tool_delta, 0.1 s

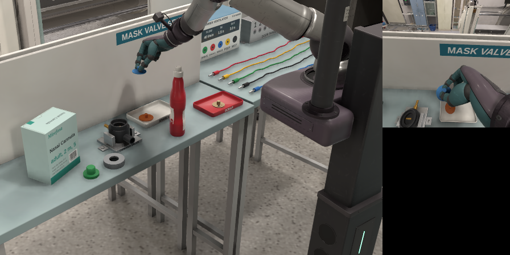R -148 680 1584, -48 83 -29, -51 0 86, 1, tips 16 34 124, 17 56 126, 6 45 63, -10 42 56, -22 42 51. Base. Camera 1784, 1 50 87, 100 -3 0

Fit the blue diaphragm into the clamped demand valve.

R540472526494500509499t502515495i502484494m500500500r500500500l500500500
